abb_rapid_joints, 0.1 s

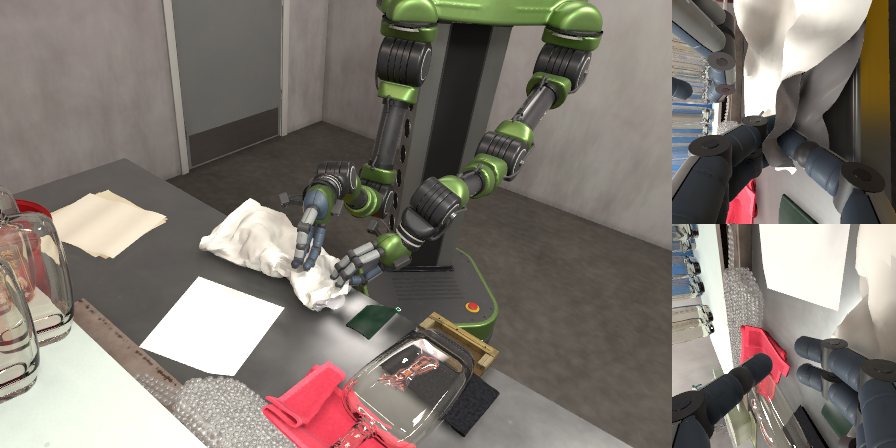R joints 31 12 118 16 -33 168, 637 -514 856, 79 -32 -52, -48 19 -85, 17, tips 0 -17 145, 12 16 147, -12 16 146. L joints -44 61 39 18 -77 -25, 626 -433 795, 28 -88 -37, -24 31 -92, 0, tips 0 4 146, 12 -4 147, -12 -5 147. Torso joints 335. Camera 1350 -570 1403, -83 13 -55, 11 99 7
T_ROB_R: MoveAbsJ [30.9,12.3,118.4,16.1,-32.7,167.5], vmax, fine, tool0;
T_ROB_R: g_MoveTo 16.7;
T_ROB_R: Set_thumb [0.0,-17.4,145.4];
T_ROB_R: Set_index [11.5,16.3,146.5];
T_ROB_R: Set_middle [-11.5,16.4,146.4];
T_ROB_L: MoveAbsJ [-43.8,60.5,39.1,17.8,-76.9,-24.6], vmax, fine, tool0;
T_ROB_L: g_MoveTo 0.0;
T_ROB_L: Set_thumb [0.0,3.8,145.6];
T_ROB_L: Set_index [11.5,-3.5,147.3];
T_ROB_L: Set_middle [-11.5,-5.2,146.8];
Set_torso [335.0];

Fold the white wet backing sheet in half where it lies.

T_ROB_R: MoveAbsJ [29.0,12.9,113.6,17.0,-28.0,166.1], vmax, fine, tool0;
T_ROB_R: g_MoveTo 16.6;
T_ROB_R: Set_thumb [0.0,-16.7,145.4];
T_ROB_R: Set_index [11.5,16.3,146.6];
T_ROB_R: Set_middle [-11.5,16.5,146.5];
T_ROB_L: MoveAbsJ [-43.8,60.5,39.2,17.7,-77.0,-24.6], vmax, fine, tool0;
T_ROB_L: Set_thumb [0.0,-14.0,135.8];
T_ROB_L: Set_index [11.5,12.1,139.5];
T_ROB_L: Set_middle [-11.5,9.0,139.7];
